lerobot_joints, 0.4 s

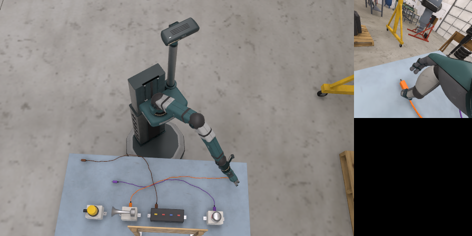R joints -14 57 85 -4 25, 722 196 896, 6 28 -96, 99 -10 4, 60, tips 15 9 124, 24 83 125, 7 84 125. Torso joints 709. Base. Camera 878 -536 3116, -31 27 -91, 56 83 5
{"j1.pos": -14.2, "j2.pos": 57.1, "j3.pos": 85.3, "j4.pos": -4.4, "j5.pos": 25.0, "grip.pos": 62, "thumb_x.pos": 15.0, "thumb_y.pos": 9.3, "thumb_z.pos": 124.0, "index_x.pos": 24.4, "index_y.pos": 83.5, "index_z.pos": 125.5, "middle_x.pos": 6.8, "middle_y.pos": 84.2, "middle_z.pos": 125.1, "t1.pos": 709.1, "forward.pos": 0.0, "left.pos": 0.0, "turn_left.pos": 0.0}

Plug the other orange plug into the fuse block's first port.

{"j1.pos": -14.3, "j2.pos": 58.2, "j3.pos": 85.1, "j4.pos": -5.3, "j5.pos": 25.3, "grip.pos": 55, "thumb_x.pos": 15.0, "thumb_y.pos": 15.3, "thumb_z.pos": 124.0, "index_x.pos": 23.4, "index_y.pos": 78.5, "index_z.pos": 125.5, "middle_x.pos": 6.9, "middle_y.pos": 79.2, "middle_z.pos": 125.1, "t1.pos": 709.0, "forward.pos": 0.3, "left.pos": 0.0, "turn_left.pos": 0.0}
